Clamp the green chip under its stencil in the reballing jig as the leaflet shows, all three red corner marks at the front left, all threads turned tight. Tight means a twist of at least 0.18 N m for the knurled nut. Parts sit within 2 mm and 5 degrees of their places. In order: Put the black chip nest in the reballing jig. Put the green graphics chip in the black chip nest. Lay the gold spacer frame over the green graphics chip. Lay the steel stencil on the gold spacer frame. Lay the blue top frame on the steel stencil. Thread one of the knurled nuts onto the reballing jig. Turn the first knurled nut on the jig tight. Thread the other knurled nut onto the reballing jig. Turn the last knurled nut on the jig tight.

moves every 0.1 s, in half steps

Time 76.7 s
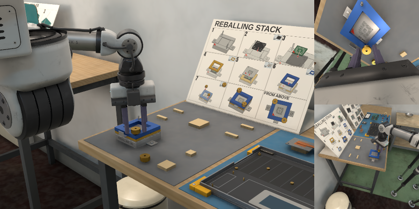C521 R479608492500600500599500512034e391539476

hold
R500500500500500500500
hold
hold
hold
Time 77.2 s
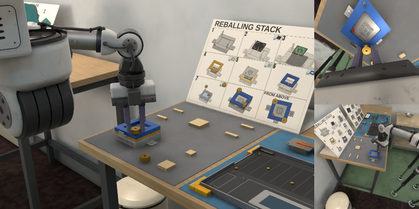C521 R479608492500600500599500514024e391539476

R500500500500546500500
R500500500500592500500e499510502
R500500500501606498500
R500500500501608498500
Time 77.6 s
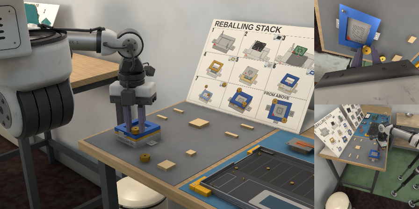C521 R479608492500600500592500461024e391541476

R500500500501608498500e496516500
R500500500500608500500
R500500500500608500500e497510501
R500500500500608500500
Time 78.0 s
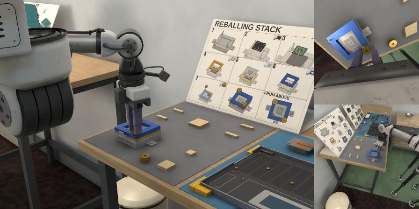C521 R479608492500600500534500406024e391544476

R501500498498608499500e502508501
R501500498498608499500
R501500498498608499500
R501500498498610499500e496512500
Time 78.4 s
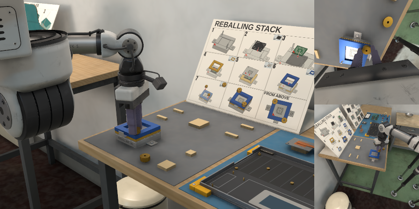C521 R479608492499600500456500410024e391547476

R501500498498610499500
R501500498498610499500e502506501
R501500498500610500500
R500500500501608498500e498508499
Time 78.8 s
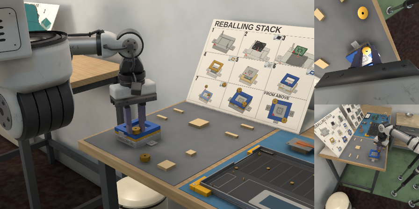C521 R479608492500600500404500471024e391548476

R500500500499610497500
R500500500500612500500
R500500500500610500500e504504502
R500500500500602500500
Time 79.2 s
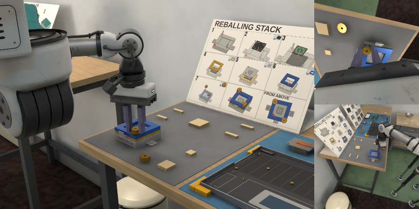C521 R479608492500600500413500550025e391550477

R500500500501566498500
hold
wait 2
R500500500500502500512
hold
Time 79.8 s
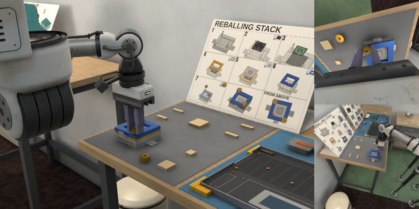C521 R479608492500600500431500572024e390551476

hold
hold
hold
hold
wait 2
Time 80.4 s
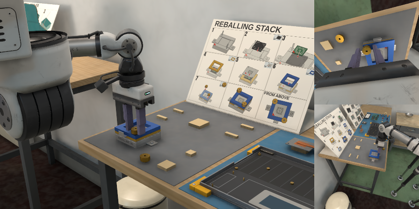C521 R479608492500600500431500573036e390551476

R502478496500488500500
R503458493500470500500
R504460485499444502500e504468502
R505476478499420502500e506466501
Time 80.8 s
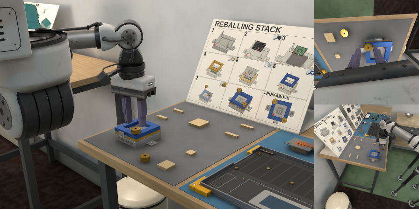C521 R480602490500600500416500555036e391547476

R507488475500408500500e503474499
R507496475500404500506e503480499
R508498475500404500500e506476501
R507500475500406500500e503478499
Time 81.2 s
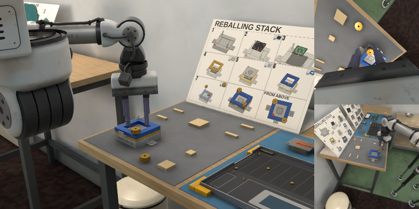C521 R481600485500600500401500487036e392542476

R507500475500406500500e503478499
R507500475498404499500e507478499
R507500475498404499500e505476498
R506500476499406502500e511474500
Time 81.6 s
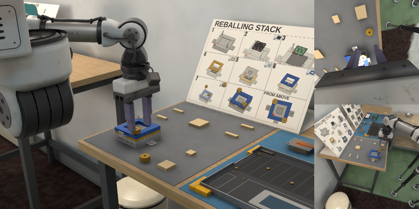C521 R483600479500600500434500425042e393536476

R507500475499406502500e511474500
R507502475500406500500e510472498
R507508475500406500500e509476499
R506518476500410500500e514480502
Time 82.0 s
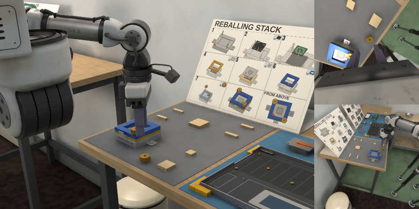C521 R484601473500600500499500400042e395531476

R505530483500434500500e513492506
R503538488500460500500e509506508
R502526494498482499500e504508506
Re499504502
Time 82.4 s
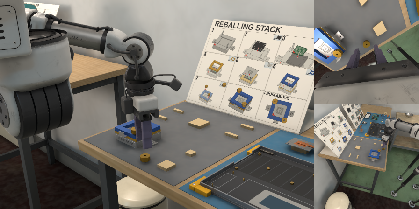C521 R485608471500600500533500406042e397530477

R499500502500500500500
hold
hold
hold
R498522499500496500500
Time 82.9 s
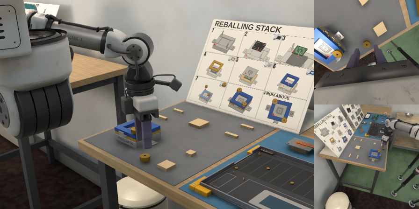C521 R485608471500600500534500406042e397530477

R498544499500492500500
R500546500500494500500
R500536500
R500520500
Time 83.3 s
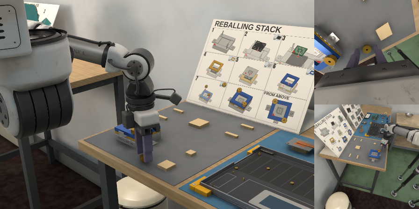C521 R485617471500600500537500407042e398535479

hold
R500500500
R500500500500500500460
R500500500500500500460
R501500498500500500460
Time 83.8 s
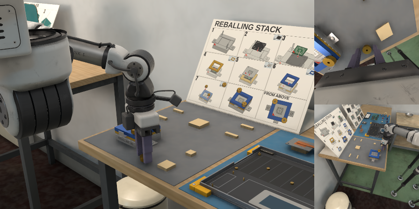C521 R485617471500600500537500407029e398536480

R501500498500500500464
R500500500
hold
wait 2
R500478500
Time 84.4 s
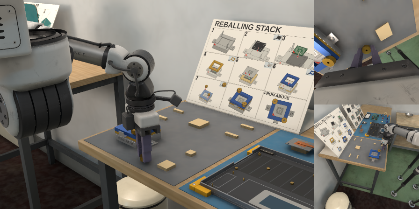C521 R485617471500600500537500407024e398536480

R500456500e496472489
R498448499e493466486
R498446504500496500500e491472485
R500446515500476500500e491472485
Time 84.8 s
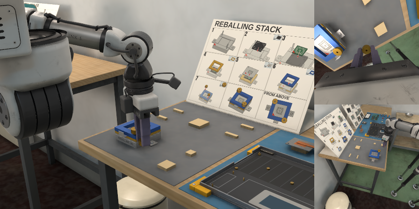C521 R485605472500600500540500408024e397530477

R499450528499452502500e491468485
R496468540499430502500e492494492
R496486550500416500500e494514499
R496496555500410500500
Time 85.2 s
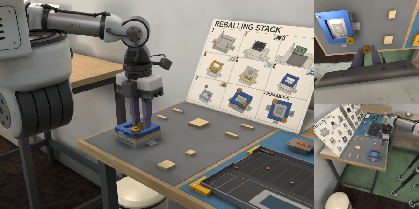C521 R484599481500600500582500443024e395528475

R495500552502408501500
R495500552502406501500
R495500552500406500500e500514504
R495502552500408500500e501516507
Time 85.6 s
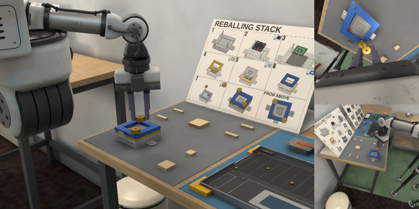C521 R483599492500600500599500511024e395528475

R495502552502408501500e507496503
R495500552502408501500e513484501
R494500554502408501500e513482501
R496498555500408500500e507514509
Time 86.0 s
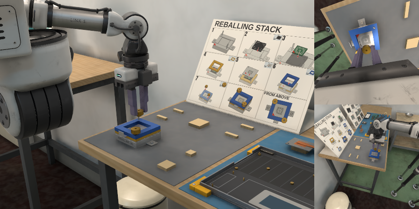C521 R482599504499600500569500572024e397526476

R495500552500406500500e506520511
R496502550502408501500
R494504550502414501500
R497516538502434501500
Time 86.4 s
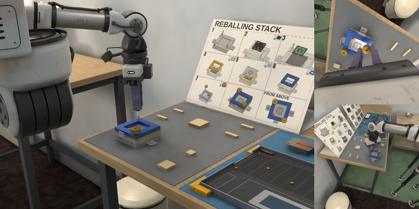C521 R480600515500600500510500600024e399528478

R499528523500458500500
R500522511500482500500
hold
R500500500502500501500
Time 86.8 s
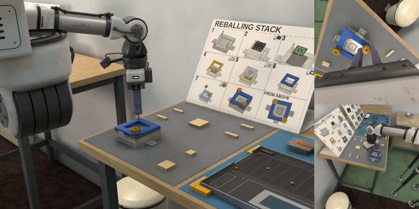C521 R480604517499600500497500600024e401530479

hold
R501500498500500500500
hold
R500504500
R500508500
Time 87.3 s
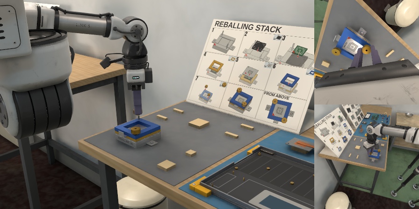C521 R480604517499600500497500600024e401530479

R502510501
R503510499
R503510499
hold
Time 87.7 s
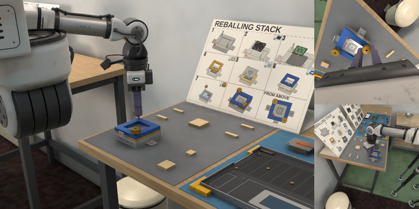C521 R481605517499600501497499600024e401530480

hold
R503508499
R503508497
R504508500e502498501
R503504503e502496501
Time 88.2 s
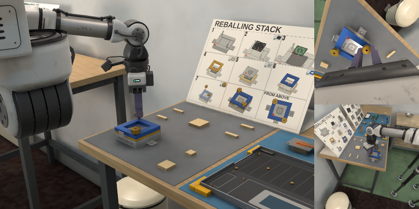C521 R481606517499600500497500600024e401530480

R498498504e500498500
R497500503e496502498
R496500500e495498496
R497500497
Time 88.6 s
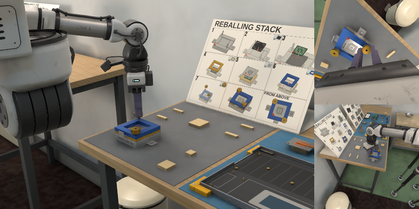C521 R481606517500600500497500600024e401530480

R499500497
R500500500
hold
hold
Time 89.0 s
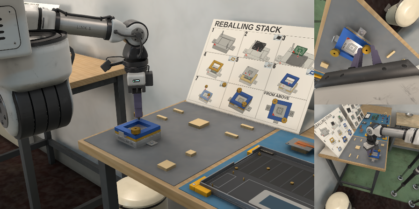C521 R481606517499600500497500600024e401530480

R500504500
R500508500
R500508500
R499504502500508500500
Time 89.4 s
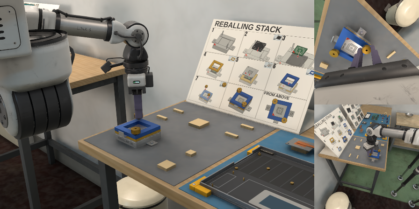C521 R481607517499600500498500600024e401531480

R500504500498550499500
R500502500498594499500e493518501
R500502500499614497500
R499502502498618499500e492524503
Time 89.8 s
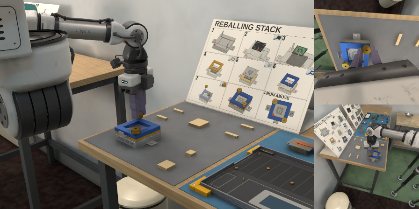C521 R481607517500600500561500579024e400534480

R499502502498618499500
R499502502500618500500e497520503
R501502503500618500500e497514501
R501502503500618500500
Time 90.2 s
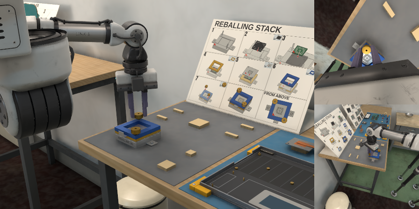C521 R481607517500600500600500503024e399538481

R501502503501618498500e497516501
R501502503501618498500
R501502503501618498500e499516502
R502504501499618497500
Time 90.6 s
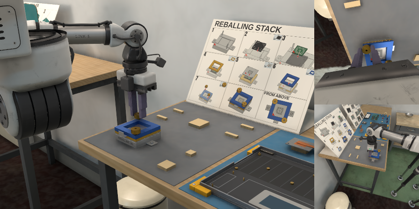C521 R480607517499600500565500424024e398542481

R504504502499618497500e499514502
R504504502500620500500
R504504502501620498500e501516503
R504504502499618497500
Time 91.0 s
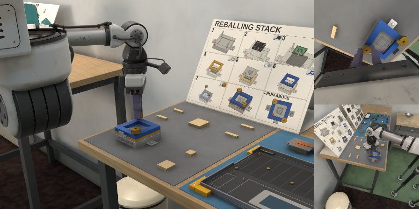C521 R480607517499600500482500402024e398545481

R504504502499618497500e496510498
R503504499499618497500
R503504499498618499500e501514503
R503504499500620500500
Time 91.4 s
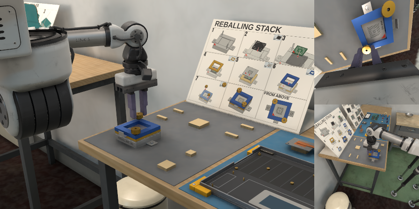C521 R480607517499600500413500451024e398547481

R503504499499620497500e498506499
R503504499498618499500
R503504499498618499500e498508499
R503504499499618497500
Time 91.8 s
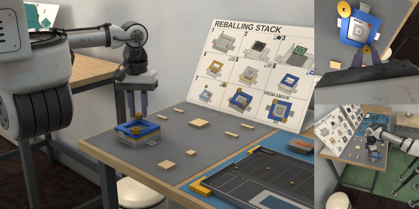C521 R481607517500600500407499537024e398548481

R503504499498618499500e497510501
R501504498498612499510
R501504498499570497500
R501504498499524497500
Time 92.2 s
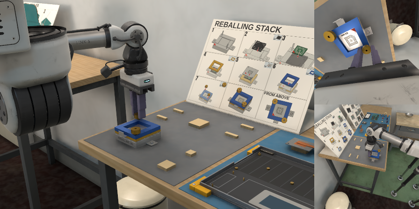C521 R481607517500600500446499584024e398550482

R501504498498504499500
hold
hold
R499498502500492500500
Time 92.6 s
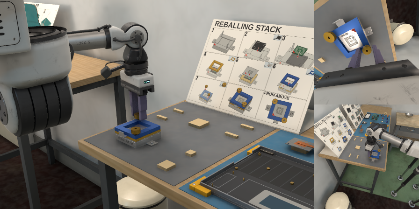C521 R481608517500600500448500585034e398551482

R499498502500450500500e501492498
R500500500500406500500
R500500500500384500500e498494499
R500498500500380500500
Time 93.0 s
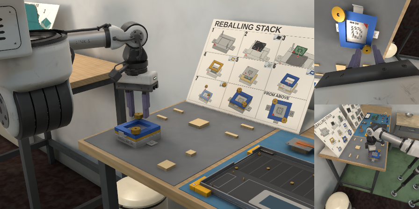C521 R481607517500600500405500531034e398550481

R500502500499382502500e504490502
R500502500499382502500
R500498500502380501500e499486497
R500498500502380501500
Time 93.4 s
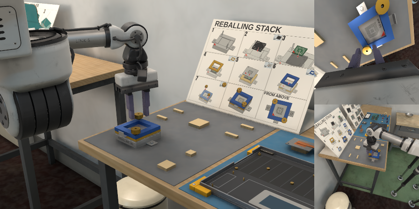C521 R481607517500600500416500445034e398548481

R500500500500382500500e504490502
R500502500500382500500
R498502499499382502500e499486497
R500500500499382502500
